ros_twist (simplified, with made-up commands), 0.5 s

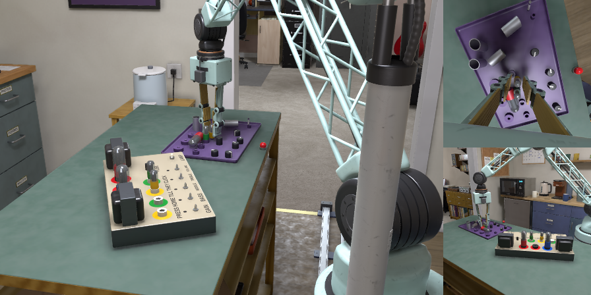R 783 -416 46, 0 0 -100, -100 8 0, 34. Base. Camera -225 803 595, 58 -73 -37, -79 -62 -1

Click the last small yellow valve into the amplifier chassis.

twist: {linear: {x: -0.001, y: 0.000, z: -0.004}, angular: {x: 0.00, y: 0.00, z: 0.00}}
gripper: {position: 0.000}
cmd_vel: {linear: {x: 0.000, y: 0.000}, angular: {z: 0.000}}
